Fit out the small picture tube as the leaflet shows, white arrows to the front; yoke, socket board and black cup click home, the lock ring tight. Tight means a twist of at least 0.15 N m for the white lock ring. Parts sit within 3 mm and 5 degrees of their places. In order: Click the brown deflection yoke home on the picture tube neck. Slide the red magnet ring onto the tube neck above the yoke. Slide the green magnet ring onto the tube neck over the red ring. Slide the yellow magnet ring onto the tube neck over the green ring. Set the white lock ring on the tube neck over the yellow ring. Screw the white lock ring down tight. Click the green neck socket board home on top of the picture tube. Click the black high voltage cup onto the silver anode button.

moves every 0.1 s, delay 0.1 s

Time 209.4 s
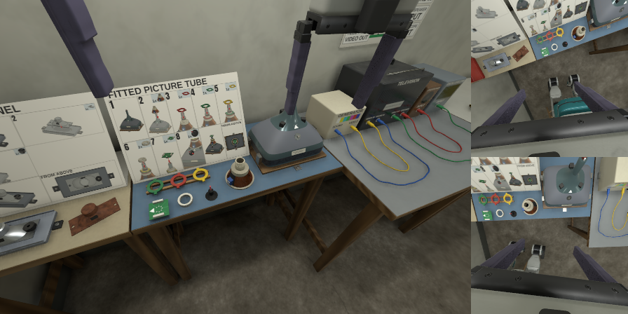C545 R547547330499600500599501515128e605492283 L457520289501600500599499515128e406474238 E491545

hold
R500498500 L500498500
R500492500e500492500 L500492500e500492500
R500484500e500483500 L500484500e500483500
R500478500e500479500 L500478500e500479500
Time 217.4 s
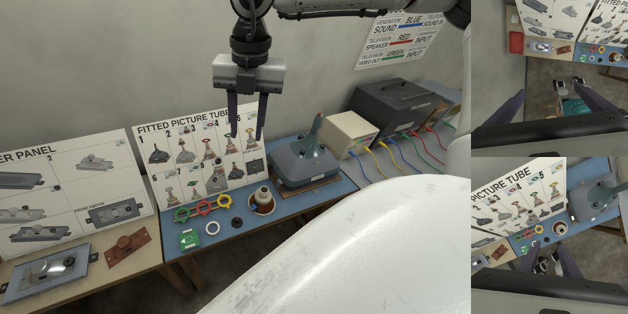C546 R512575338500600500597500477047e586504325 L413519253500600500581499558128e402483185 E464546

R511521500500518500500e511512500
R511521500500518500500e512512499
R511520500500518500500e512517500
R512521500500518500500
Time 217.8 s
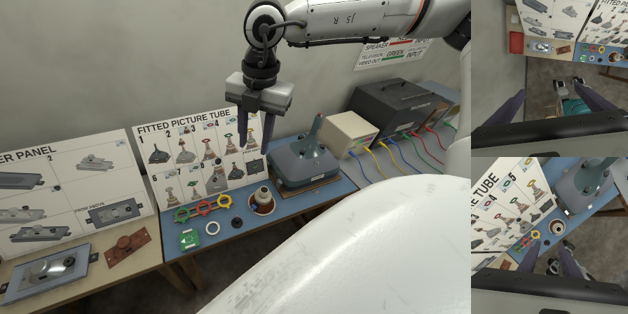C546 R518586338500600500585500447047e592513325 L413519253500600500581499559128e402483185 E464546

R512521500500518500500
R511520499500518500500e510516499
R511521499500517500500e512517498
R512521500500517500500
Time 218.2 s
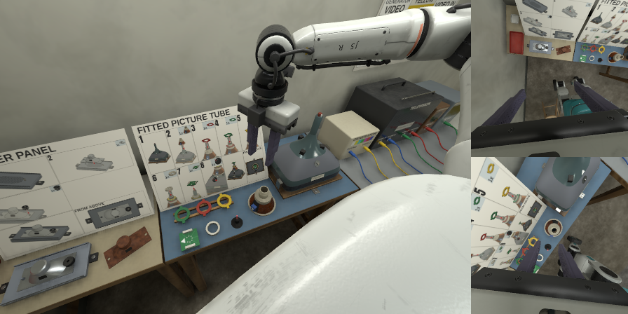C546 R523596338500600500567500426047e597520324 L413519253500600500581499558128e402483185 E464546

R512523500500518500500
R510530500500517501500e509516497
R509538500500515500500e505519500
R505541500501509500500e498514503
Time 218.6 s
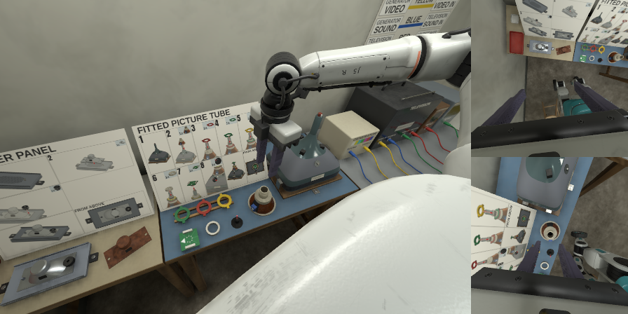C546 R528608338500600499545499411047e600526324 L413519253500600500581499559128e402483185 E464546

R502539500e495511504
R500528500e497511503
R500516500e500508501
R500507500
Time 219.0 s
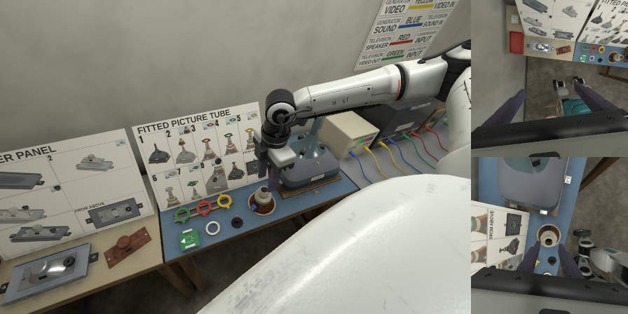C546 R529623338500600500540500408047e599531325 L413519253500600500581499559128e402483185 E464546

hold
hold
hold
hold
R499513501
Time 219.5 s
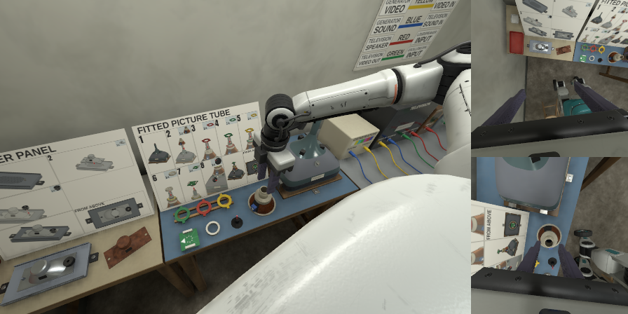C546 R529624338500600500540500408047e598531325 L413519253500600500581500559128e402483185 E464546

R499526501
R500530500499500500500
R500527500
R500520500
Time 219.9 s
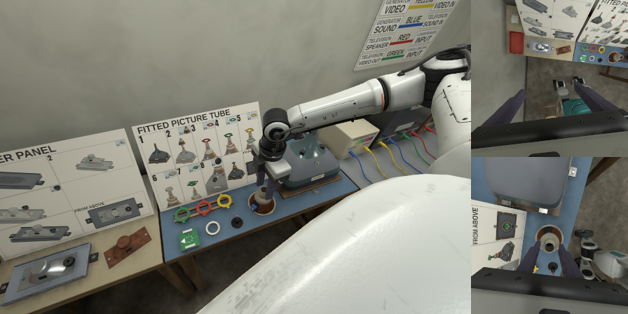C546 R529636338500600500540499408047e595534327 L413519253500600500581500558128e402483185 E464546

R500512500
R500505500
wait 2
R500502500500500500460
R500502500500500500460
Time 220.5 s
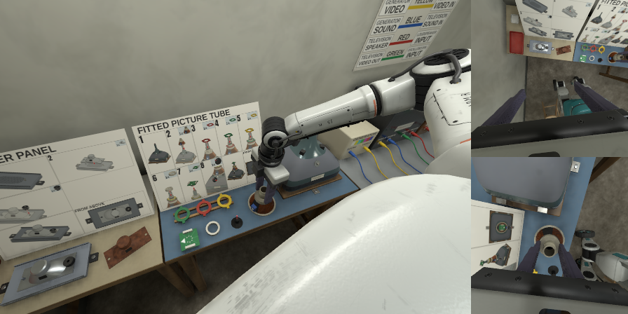C546 R529639339500600500540500408047e594535328 L413519253500600500581500558128e402483185 E464546

R500502500500500500460
R500502500500500500465
hold
hold
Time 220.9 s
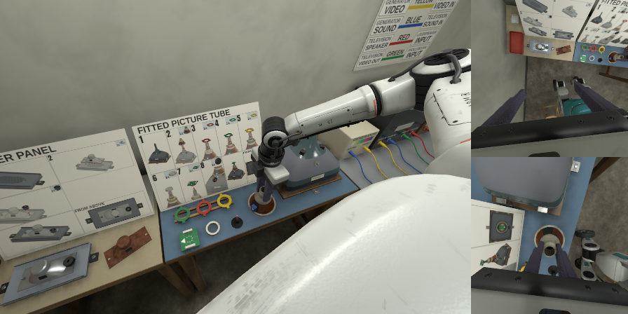C546 R529639339500600500540500408031e594535328 L413519253500600500581499559128e402483185 E464546

R501499500
R501486500500498500500
R500469500500495500500
R500455501500490500500
R502449503501485500500
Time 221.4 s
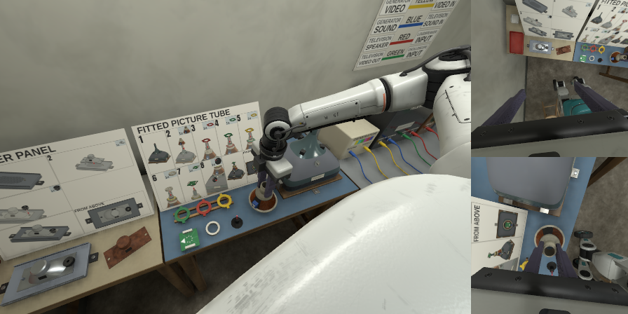C546 R529627338500600500548500412031e598533325 L413519253500600500581500559128e402483185 E464546

R507449507500482500500
R513451511500482499500
R517453516500482499500
R519454518500482500500
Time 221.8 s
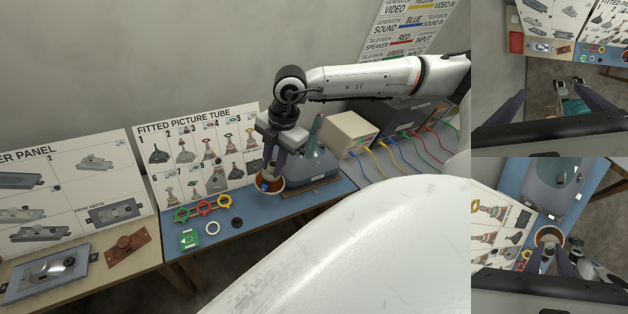C546 R533608342500600500568500426031e604530321 L413519253500600500581500558128e402483185 E464546

R520455519500482500500
R521455519500483499500
R521455519500483499500
R521455519501482500500
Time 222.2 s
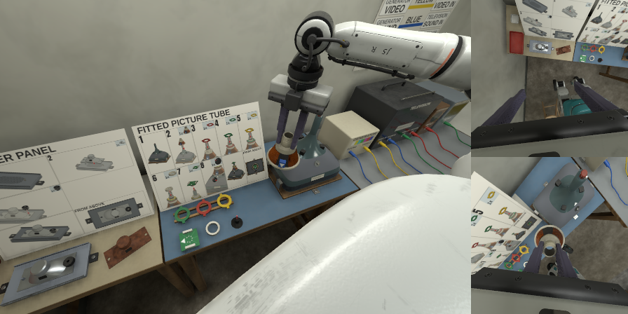C546 R543585351500600499587500451031e609529317 L413519253500600500581500559128e402483185 E464546

R521456519501482500500
R522458520500483499500e498489500
R524467523500483499500
R527477526501483499500
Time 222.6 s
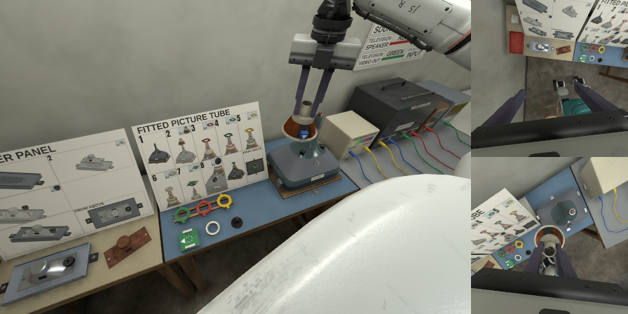C546 R554568361499600499597500476031e609525316 L413519253500600500581499559128e402483185 E464546

R530488527501484499500
R531495527500485499500
R530502526500487499500
R526508524501488500500
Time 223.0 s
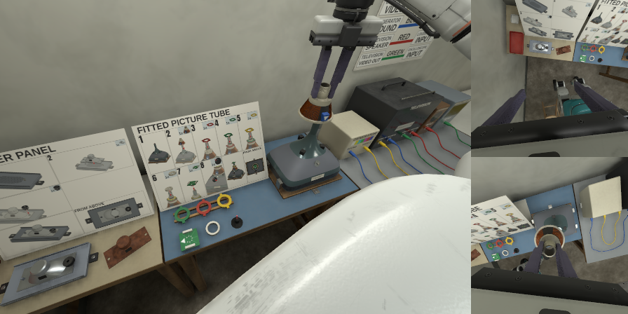C546 R567565372500600499600500499031e608525317 L413519253500600500581499558128e402483185 E464546

R516516516501492500500
R507523507
R502520503
R500512501
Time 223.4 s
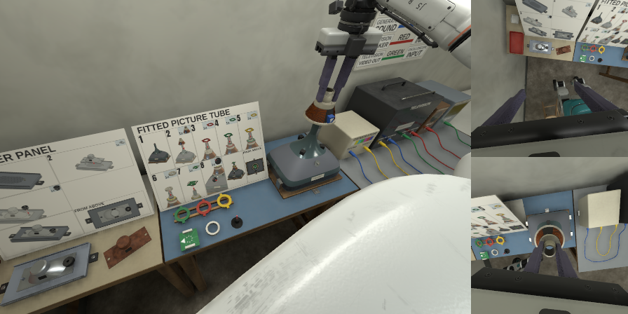C546 R572573377500600500600500507031e610528316 L413519253500600500581500559128e402483185 E464546

R500504500
hold
R500499499
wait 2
R499507500500499500500
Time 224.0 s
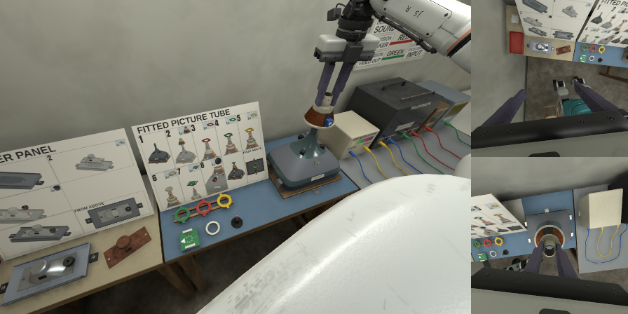C546 R572575377500600500600500506031e610528316 L413519253500600500581500559128e402483185 E464546

R499515501500498500500
R500519501
R500519500
R500520499
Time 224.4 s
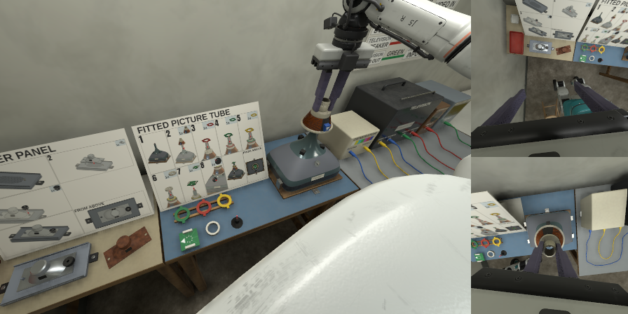C546 R571582377500600500600500508031e611530315 L413519253500600500581500558128e402483185 E464546

R500522499
R499524500
R499525500
R500523499
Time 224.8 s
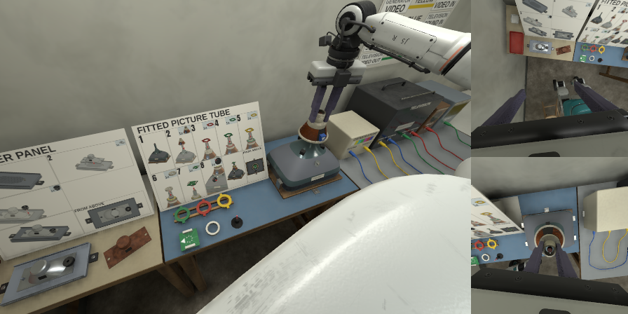C546 R571593377500600500600500508031e612532314 L413519253500600500581500558128e402483185 E464546

R500518499
R499512500
R500508499
hold
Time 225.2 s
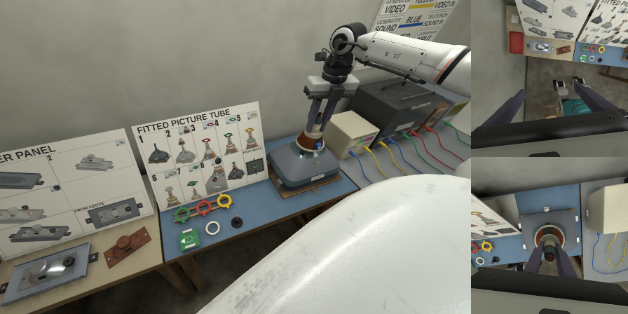C546 R571600377500600500600500508031e612533314 L413519253500600500581500558128e402483185 E464546

R500501499
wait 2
R500504499
R500508499
R500512499
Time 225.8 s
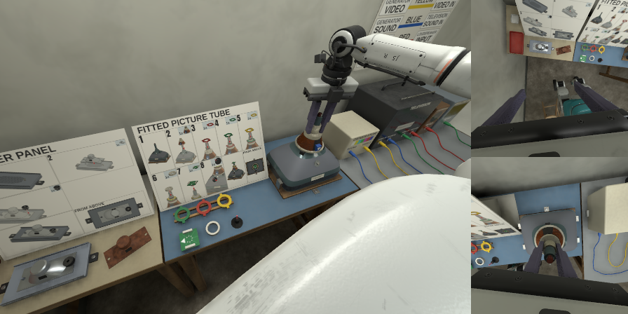C546 R572601377500600500600500508031e612533314 L413519253500600500581499559128e402483185 E464546

R500516499
hold
hold
R500509499
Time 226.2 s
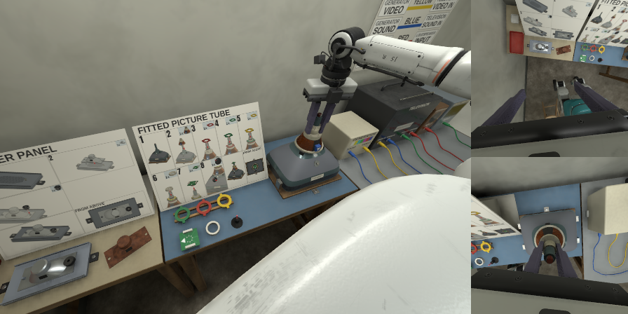C546 R572601378500600500600500508031e612533315 L413519253500600501581499559128e402483186 E464546

R499504499
R499499499
R499495499
R499494499
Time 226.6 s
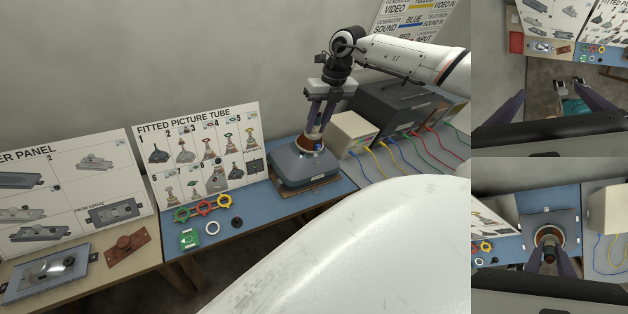C546 R572601377500600500600500508031e612533314 L413519253500600500581500559128e402483185 E464546

hold
hold
R499495499500500499533
hold
hold
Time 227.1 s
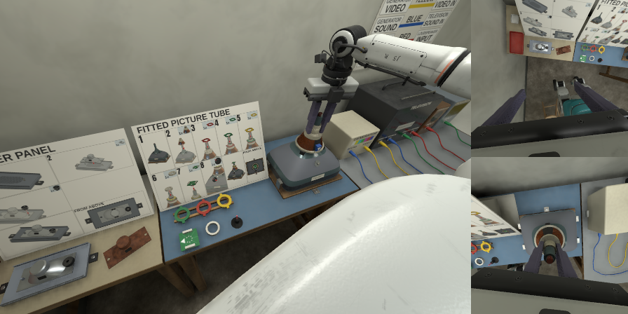C546 R571601377500600500600500508031e612533313 L413519253500600500581500558128e402483185 E464546

hold
hold
hold
hold
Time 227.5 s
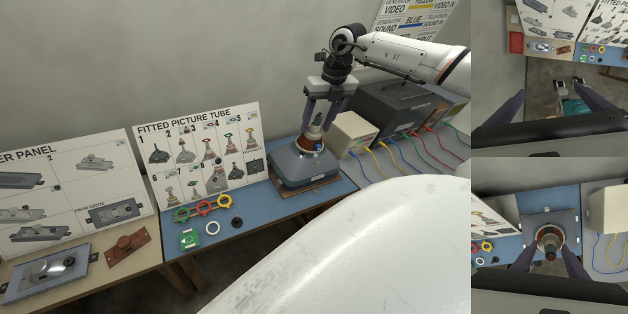C546 R571600377500600500600500508064e612533314 L413519253500600500581500559128e402483185 E464546

hold
R500485500
R500467500e498493501
R499455499e496489502
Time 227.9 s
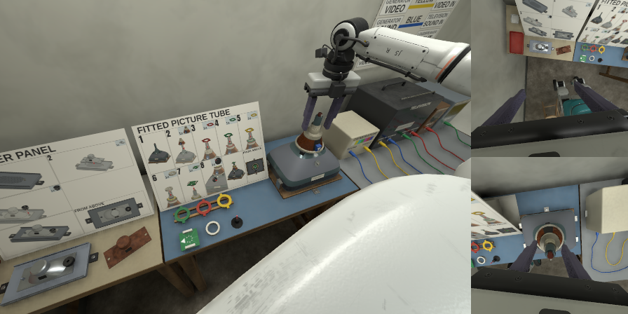C546 R571593377500600500600500508064e612532314 L413519253500600500581500558128e402483185 E464546

R495453497500499500500
R480467490
R463485483499499500500
R456502480
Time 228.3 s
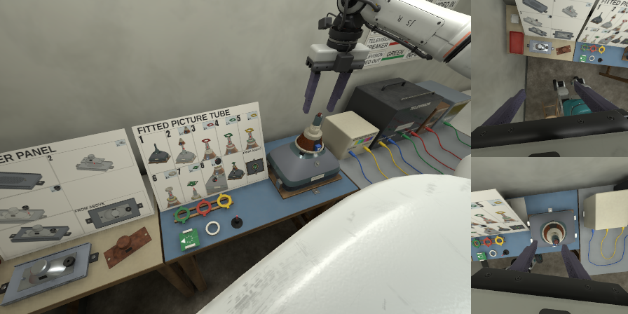C546 R565578374500600501600500509064e610529315 L413519253500600500581500559128e402483185 E464546

R456515479500498500500
R457523479
R458527480499499501500e488495509
R459528480499499501500
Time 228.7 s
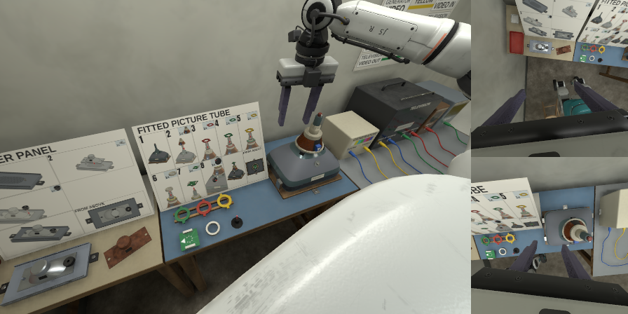C546 R543587363501600500599499512064e604526321 L413519253500600500581500559128e402483185 E464546

R459527481
R459528480500499501500
R458528481500498501500
R459527481
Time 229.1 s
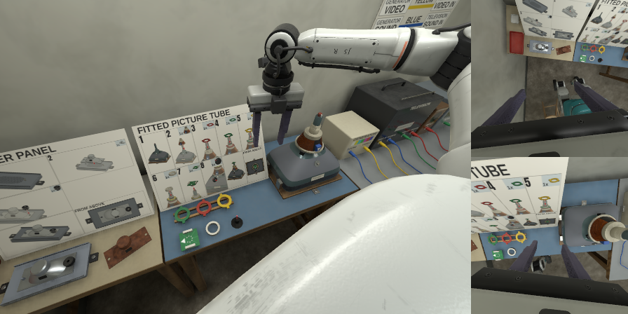C546 R525599355501600500599499513064e594525327 L413519253500600500581500559128e402483185 E464546

R459527481e468499515
R459527481500499501500
R459527480
R459527481500499501500
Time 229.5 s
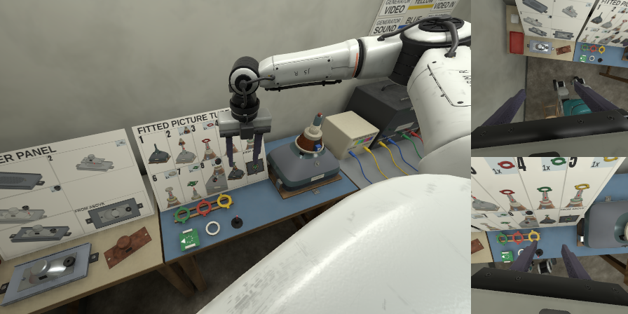C546 R509610347501600500599499514064e582526332 L413519253500600500581500558128e402483185 E464546

R459527481
R459527481500499501500e458510507
R459528481500498501500e458511504
R463532482e458513501
